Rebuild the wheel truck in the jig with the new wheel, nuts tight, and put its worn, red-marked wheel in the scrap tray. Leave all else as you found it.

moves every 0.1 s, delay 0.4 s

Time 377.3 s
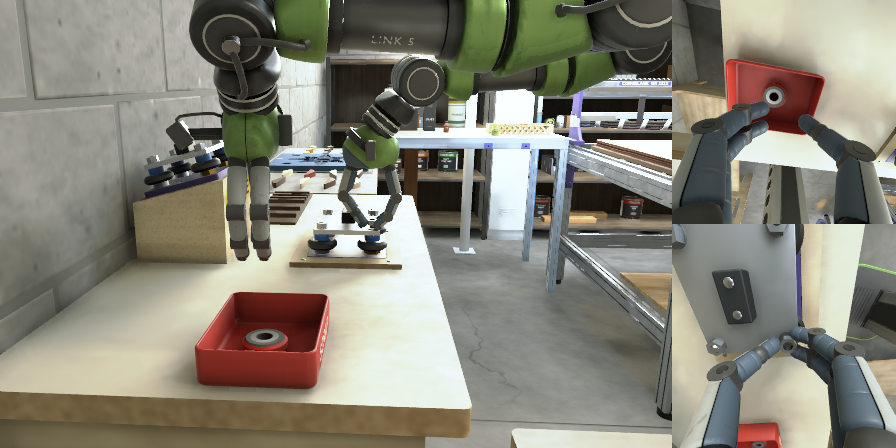C513 R514549486500600500600500491009t500488645i512515646m488514646e617479494 L478535403500600500499500600032t500525645i512475646m488475647e565475391

R503499502501568501500t500515493i500489496m500489496
R503499502501568500500
R503499501501568500500
R503499501500568500500
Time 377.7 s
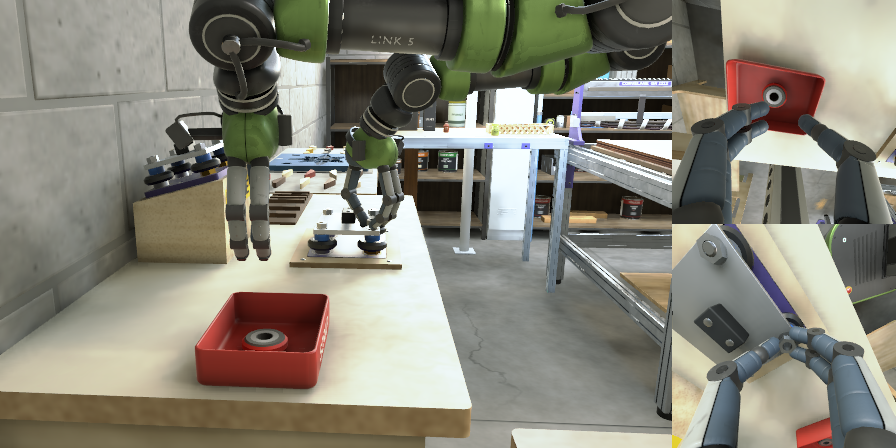C513 R514550487500600499576499435008t500488645i512514646m488512646e612477491 L478535403500600500499500600032t500525645i512475646m488475647e565475391

R504499500500568500500
R504499500500568500500
R503499500500568499500
R503499499500568499500
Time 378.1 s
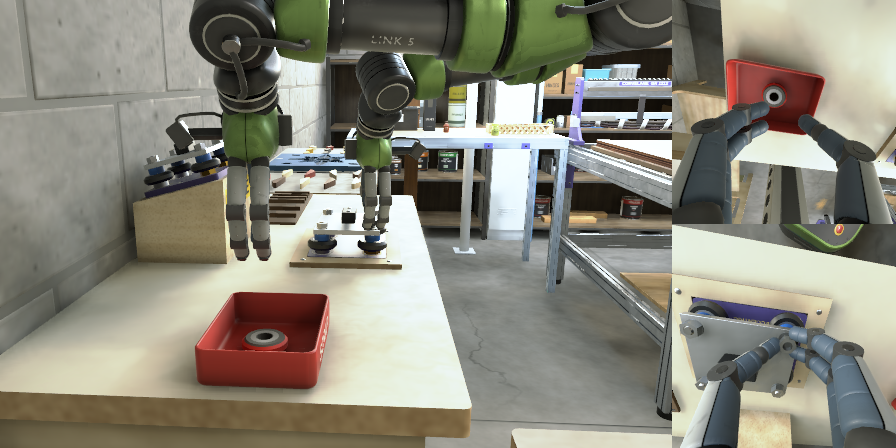C513 R515550487500600500507500400007t500489645i512514646m488512646e600472487 L478535403500600500499500600032t500525645i512475646m488475647e565475391

R503499499500568499500
R503499499499569500500
R502499499499569500500
R502499499499569500500
